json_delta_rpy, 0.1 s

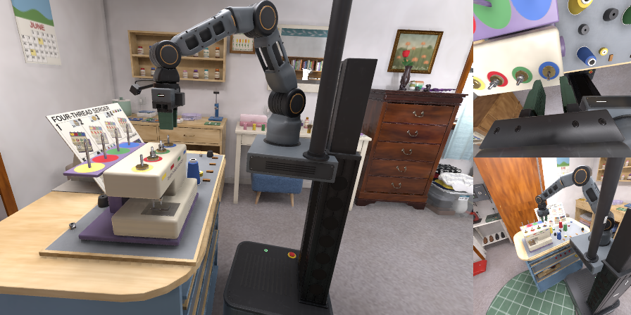R 400 346 266, 0 0 -100, 17 -99 0, 28. Base. Camera 71 964 406, 18 -93 -33, -98 -20 5

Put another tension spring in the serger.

{"arm": {"position": {"x": 3.4, "y": -24.0, "z": -0.5}}}
